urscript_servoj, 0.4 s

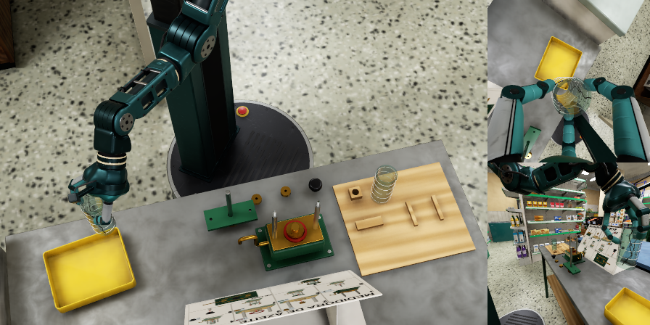R joints 99 39 63 19 -60 118, -24 -621 289, -32 -28 -90, -66 75 0, 51, tips 0 -33 152, 30 17 152, -30 17 152. Torso joints 842. Base. Camera 599 -1050 1668, -23 42 -88, 90 42 -4
servoj([1.7194, 0.6875, 1.1018, 0.3265, -1.0463, 2.0528])
rq_move(166)
set_thumb([0.000, -0.033, 0.152])
set_index([0.030, 0.017, 0.152])
set_middle([-0.030, 0.017, 0.152])
set_torso([0.842])
set_base([0.000, 0.000, 0.0000])

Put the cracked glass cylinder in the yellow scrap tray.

servoj([1.7220, 0.6998, 1.0769, 0.3165, -1.0220, 2.0612])
rq_move(191)
set_thumb([0.000, -0.022, 0.149])
set_index([0.019, 0.005, 0.148])
set_middle([-0.021, 0.011, 0.149])
set_base([0.000, 0.000, 0.0002])
